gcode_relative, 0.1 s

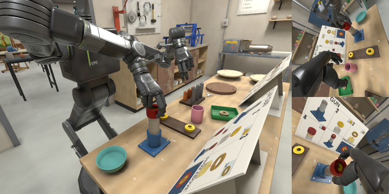R 466 -81 971, 0 -1 -100, 94 -34 0, 62, tips 16 8 125, 24 85 126, 7 85 126, -10 42 58, -22 41 53. L 454 212 1023, 26 14 -96, -48 88 0, 58, tips 15 -10 124, 24 -83 125, 6 -83 125, -10 -40 66, -22 -39 60. Base. Camera 739 -473 1247, -56 71 -42, 80 60 -4

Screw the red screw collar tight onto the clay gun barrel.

T1 G91 G1 X0.0 Y0.0 Z0.0 A0.0 B0.0 C11.3 S63.0
T1 M100 (little) 1.1 -1.0 1.4
T2 G91 G1 X0.0 Y0.0 Z0.0 A0.0 B0.0 C0.0 S57.9
